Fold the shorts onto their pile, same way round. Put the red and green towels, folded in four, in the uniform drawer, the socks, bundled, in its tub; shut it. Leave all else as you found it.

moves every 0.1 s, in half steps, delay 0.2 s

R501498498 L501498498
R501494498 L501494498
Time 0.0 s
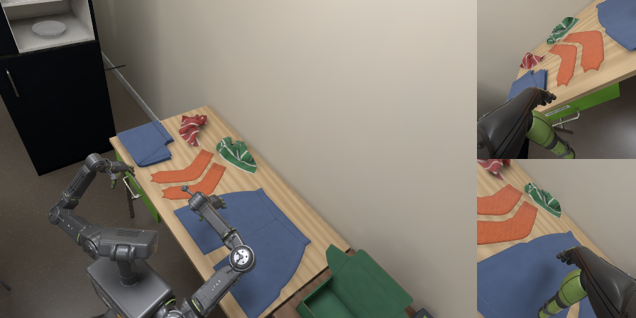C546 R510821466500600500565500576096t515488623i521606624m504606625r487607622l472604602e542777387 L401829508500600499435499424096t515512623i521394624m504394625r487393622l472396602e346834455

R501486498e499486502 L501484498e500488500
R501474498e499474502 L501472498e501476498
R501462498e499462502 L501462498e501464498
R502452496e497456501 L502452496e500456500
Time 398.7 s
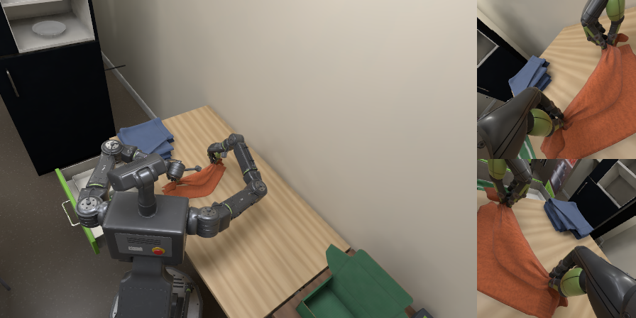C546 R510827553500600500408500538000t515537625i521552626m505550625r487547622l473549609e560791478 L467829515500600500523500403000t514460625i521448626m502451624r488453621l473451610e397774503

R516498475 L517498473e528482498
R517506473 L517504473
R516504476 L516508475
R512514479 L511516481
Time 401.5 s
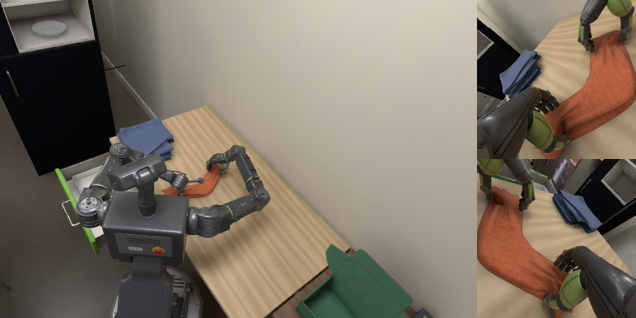C546 R514842548500600500408500538058t515510625i521583625m504583625r488583621l472585609e563798472 L471843510500600500523500403057t515490624i521417625m504417625r488417621l472415609e404778503

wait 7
R499486497 L498486499e502484501
R499474497e503488504 L496474498e499480502
R497460496 L497462496e497480501
R496448498e501484503 L498452499e496474500
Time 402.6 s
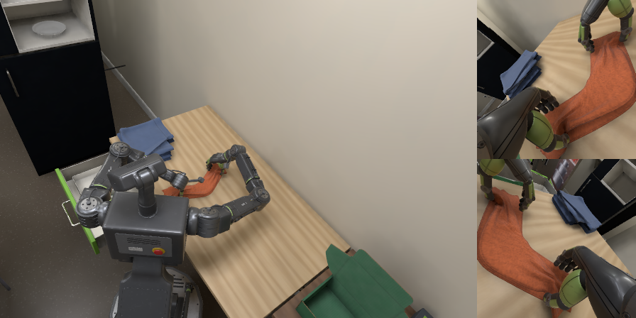C546 R514840548500600500408500538057t515510625i521583625m504583625r488584621l473586609e563798472 L471842511500600500523500403057t515490624i521417625m504417625r488417621l472414609e404776503

R496448498e499484506 L499448497
R498446499e500476509 L497446496
R498444499 L497448496
R496448498 L498450499e495462497
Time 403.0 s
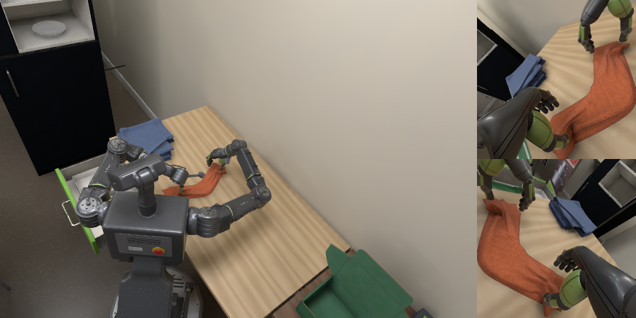C546 R514830548500600500408500538057t515510625i521583625m504583625r488584621l473586609e564794473 L471831510500600500523500403057t515490624i521417625m504417625r488417621l472414609e403771503

R496456498 L498458499e500456496
R498470499 L498468499e500464496
R498482499 L499484497e499480497
hold
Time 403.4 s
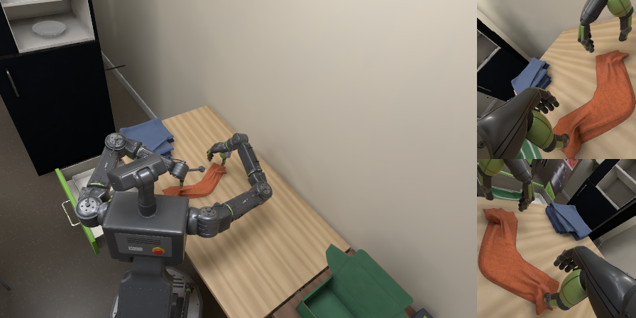C546 R514820548500600500408500538057t515510625i521583625m504583625r488584621l473586609e564789474 L470822510500600500523500403057t515490624i521417625m504417625r488417621l472414609e402763502

L498498499
hold
R499498497500502500500 L498498499500502500500t500501500i500499500m500498500r500498500l500499500
R506496496500506500500 L500498500500506500500
R518492495500510500500 L504498502500514500500
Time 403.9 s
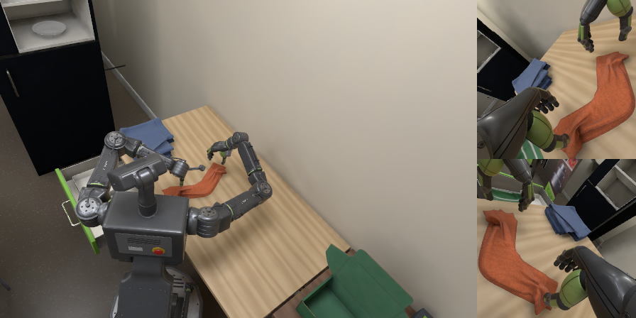C546 R514819548500600500408500538057t515510625i521583625m504583625r488584621l473586609e564788475 L471821511500600500523500403057t515490624i521417625m504417625r488417621l472414609e402760502

R528486493500514500500 L508498506501522498500
R536484490500518500500 L514498509501526498500
R539484487500520500500 L516498508500530500500
R541486484500520500500 L516498508500530500500
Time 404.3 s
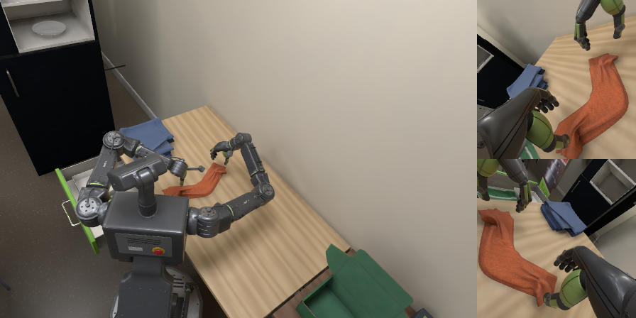C546 R519817547500600500411500546057t515510625i521583625m504583625r488584621l473586609e566787472 L472821512500600500511500401059t515490624i521416625m504416625r488415621l472413609e400760502

R540486481500520500500 L517498510501530498500
R536484479500520500500 L520500509501530498500
R533484476501520498500 L520500509500530500500
R533484471501520498500 L520500509500530500500
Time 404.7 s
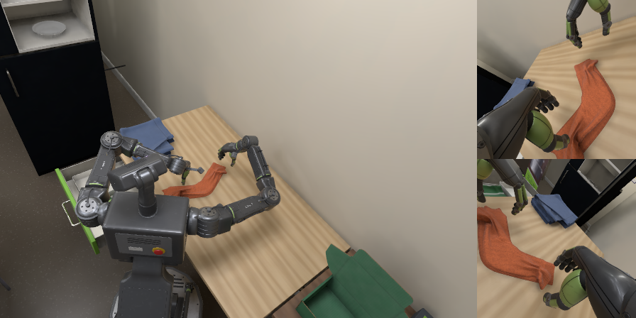C546 R528815544500600500420500560057t515510625i521583625m504583625r488584621l473586609e572786465 L477821514500600500488500401059t515490624i521416625m504416625r488415621l472413609e398761502

R533484467500522500500 L522500510501530498500e496500500
R530486463500524500500 L524500509501530498500
R529484461500524500500 L529504509501530498500
R530482459500524500500 L535512510500528500500
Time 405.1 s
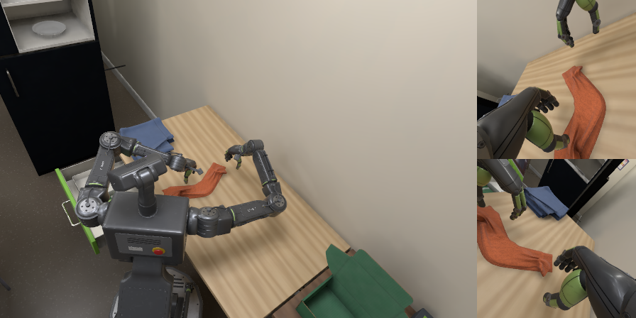C546 R536812538500600500431500572057t515510625i521583625m504583625r488584621l473586609e577784456 L482821517500600500465500406059t515490624i521416625m504416625r488415621l472413609e397762502

R531482457500526500500 L539516512500528500500
R535484454500526500500 L540520510501530498500
R536486451500526500500 L536524508501530498500
R535486450500526500500 L532528506503530499500
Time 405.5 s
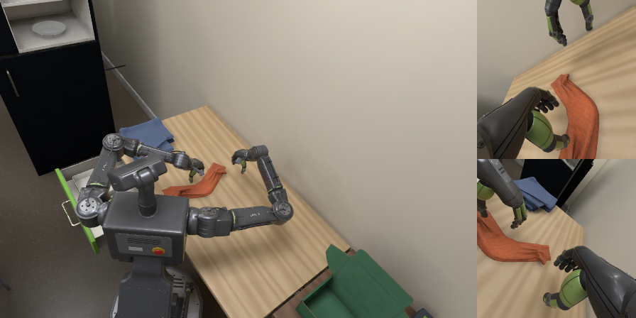C546 R543809529500600500446500584057t515510625i521583625m504583625r488584621l473586609e582780444 L490825520500600499445499417059t515490624i521416625m504416625r488415621l472413609e399765502

R535490448500528500500 L524532505503526499500
R535494444500528500500 L514534502501520498500
R530496437500528500500 L508540502500512500500e509520500
R523496431500526500500 L504546500500506500500
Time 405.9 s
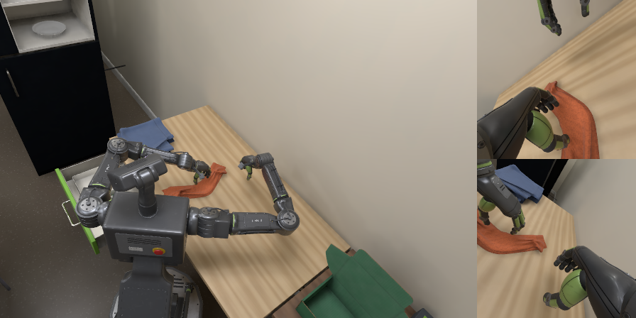C546 R551807518500600501465499594057t515510625i521583625m504583625r488584621l473586609e586774428 L497832521500600500428500430059t515490624i521416625m504416625r488415621l472413609e403770503

R516496441498522499500 L503540499
R511498459498516499500 L500528500501502498500
R503498479e497496474 L498514499
R499498493
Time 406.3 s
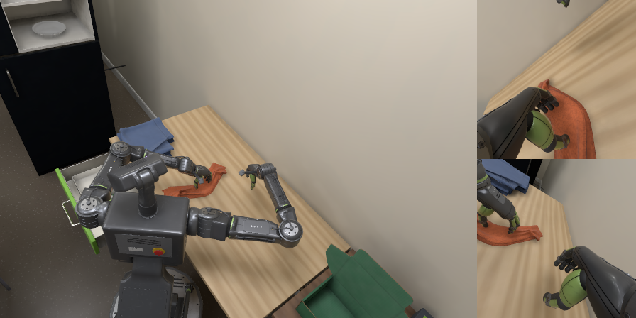C546 R557807505500600500483500598057t515510625i521583625m504583625r488584621l473586609e585766411 L499841521500600500425500434059t515490624i521416625m504416625r488415621l472413609e404776503

hold
hold
hold
L498500499
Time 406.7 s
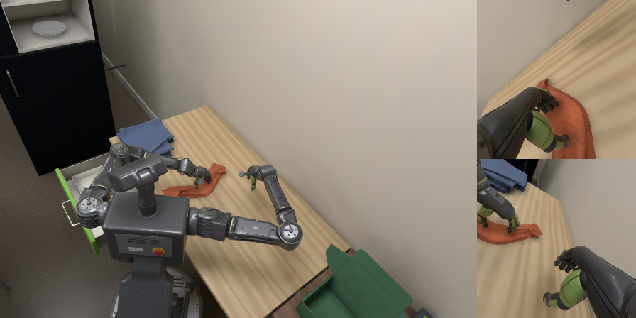C546 R557807504500600500484500599057t515510625i521583625m504583625r488584621l473586609e584766408 L499842522500600500425500434059t515490624i521416625m504416625r488415621l472413609e404777503

L498504499
L499506497
L498504499
L498504499
L496504498
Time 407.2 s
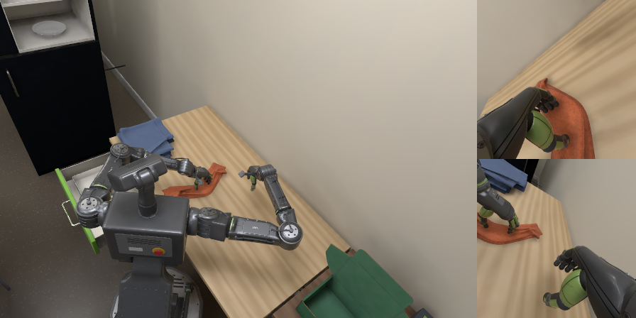C546 R557807504500600500484500599057t515510625i521583625m504583625r488584621l473586609e584766408 L499843522500600500425500434059t515490624i521416625m504416625r488415621l472413609e404778503

L496504498
L498506499
L498506499
L499504497
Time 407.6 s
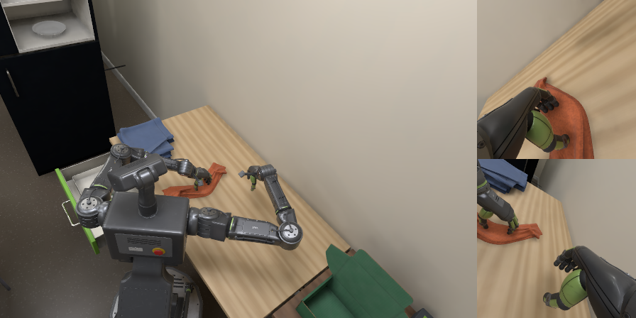C546 R557807504500600500484500599057t515510625i521583625m504583625r488584621l473586609e584766408 L499845522500600500425500434059t515490624i521416625m504416625r488415621l472413609e404779502

L499504497
L499504497
Lt501500500
L497504496i500499500
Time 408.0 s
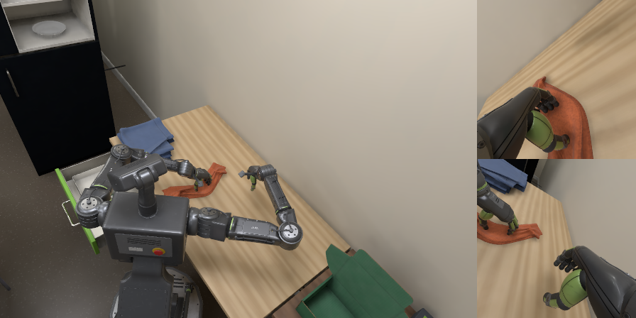C546 R557807504500600500484500599057t515510625i521583625m504583625r488584621l473586609e584766408 L499846522500600501425501434060t514491624i521416625m504416625r488415621l472413609e404780502

Lm500500501
hold
L498504499i500499501m500500501
Lt501500501
hold
Lm500499500
Lt501496500i500503500m500505500r500505500l500507500
Lt501497500
Lm500505500r500505500l500506500
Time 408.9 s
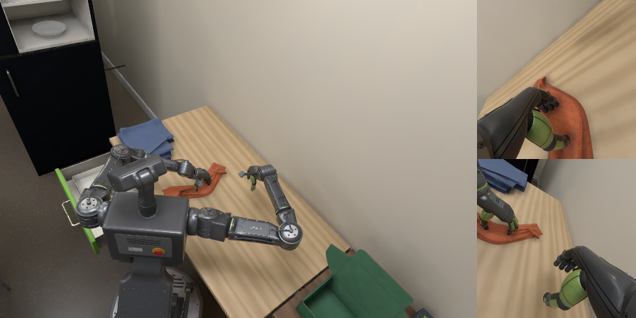C546 R557807504500600500484500599057t515510625i521583625m504583625r488584621l473586609e584766408 L499846522501600501425501434060t515491625i521416626m504416625r488415621l472414609e405780502

Lt500496500i500504500m500505500r500505500l500507500
L497506496m500505500r500505500l500507500
Li500505500m500505500r500505500l500507500
Lt500496500i500506500m500505500r500505500l500506500
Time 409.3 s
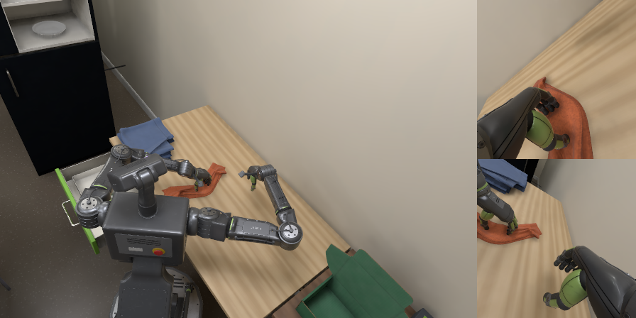C546 R557807504500600500484500599057t515510625i521583625m504583625r488584621l473586609e584766408 L499846522501600501425501434054t515490625i521419626m504421625r488422621l472423609e405780502

Lt501495500i500506500m500505500r500505500l501506500
Li500507500m500505500r500504500l501506500
Lt501494500i500507500m500505500r500504500l500505500
Lt501494500i500507500m500505500r500504500l500504500
